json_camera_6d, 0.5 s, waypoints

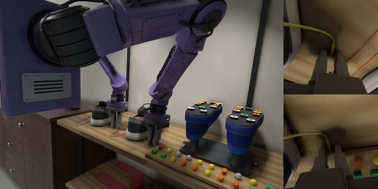R 46 193 701, -14 99 6, 81 15 -57, 18. L -130 154 871, -9 99 5, 96 10 -27, 18. Base. Camera 1124, 5 -98 -17
{"right": {"position": [0.046, 0.193, 0.701], "rotation": [0.571, 0.032, 0.820, 0.809, 0.150, -0.569], "gripper": 0.018}, "left": {"position": [-0.130, 0.154, 0.871], "rotation": [0.271, -0.021, 0.962, 0.958, 0.100, -0.267], "gripper": 0.018}, "base": [0.000, 0.000, 0.000]}

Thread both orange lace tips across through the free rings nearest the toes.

{"right": {"position": [0.051, 0.075, 0.716], "rotation": [0.075, -0.157, 0.985, 0.995, 0.072, -0.065], "gripper": 0.018}, "left": {"position": [-0.137, 0.035, 0.885], "rotation": [0.739, -0.064, 0.670, 0.670, 0.165, -0.723], "gripper": 0.018}, "base": [0.000, 0.000, 0.000]}
